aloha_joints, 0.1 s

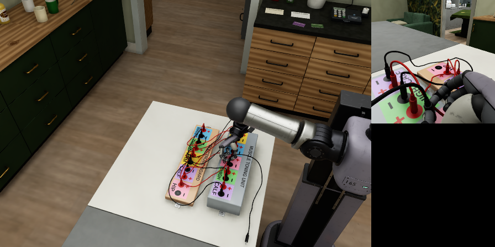R joints -4 102 51 105 -87 100 66, 24 -450 108, 64 39 -66, 53 -85 0, 2, tips 13 28 91, 15 47 93, 6 38 52, -9 37 47. Torso joints 821. Base. Camera 916 -309 1185, -67 -26 -69, -37 93 1
[-0.077, 1.783, 0.891, 1.827, -1.517, 1.748, 1.146, 0.03, 0.013, 0.028, 0.091, 0.015, 0.047, 0.093, 0.006, 0.038, 0.052, -0.009, 0.037, 0.047, 0.821, 0.000, 0.000, 0.000]

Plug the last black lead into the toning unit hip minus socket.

[-0.078, 1.774, 0.878, 1.849, -1.521, 1.765, 1.117, 0.00, 0.016, 0.043, 0.083, 0.019, 0.033, 0.084, 0.006, 0.038, 0.052, -0.008, 0.037, 0.046, 0.821, 0.000, 0.000, 0.000]
